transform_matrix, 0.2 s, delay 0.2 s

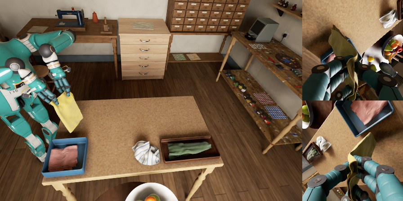R 570 -53 327, 46 18 -87, -88 -1 -47, 0, tips 0 -7 146, 12 6 148, -12 5 147. L 571 26 326, 46 -19 -87, 88 2 47, 0, tips 0 7 146, 12 -4 147, -12 -5 148. Base. Camera 1273 -433 1000, -29 66 -69, 89 46 7
right matrix: 0.090 -0.883 0.460 0.570 -0.984 -0.007 0.178 -0.053 -0.154 -0.469 -0.870 0.327; gripper: 0.000; thumb: 0.000 -0.007 0.146; index: 0.012 0.006 0.148; middle: -0.012 0.005 0.147
left matrix: 0.075 0.883 0.462 0.571 0.982 0.016 -0.189 0.026 -0.175 0.468 -0.866 0.326; gripper: 0.000; thumb: 0.000 0.007 0.146; index: 0.012 -0.004 0.147; middle: -0.012 -0.005 0.148
base: 0.000 0.000 0.000

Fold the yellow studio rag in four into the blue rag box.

right matrix: 0.088 -0.883 0.460 0.570 -0.984 -0.006 0.177 -0.054 -0.153 -0.469 -0.870 0.325; thumb: 0.000 0.017 0.133; index: 0.012 -0.014 0.138; middle: -0.012 -0.012 0.138
left matrix: 0.071 0.883 0.463 0.572 0.982 0.019 -0.186 0.026 -0.173 0.468 -0.867 0.325; thumb: 0.000 -0.017 0.133; index: 0.012 0.015 0.138; middle: -0.012 0.014 0.138
base: 0.028 -0.069 0.092
